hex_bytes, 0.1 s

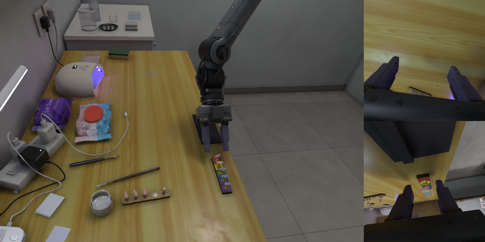R 134 502 506, 11 68 -72, 99 0 15, 44. L 71 425 51, -12 99 -2, 16 0 -99, 94. Base. Camera 540, 4 63 78, 100 -7 0

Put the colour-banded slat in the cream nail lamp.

80E80084F800800800875800800800800800800000800800800
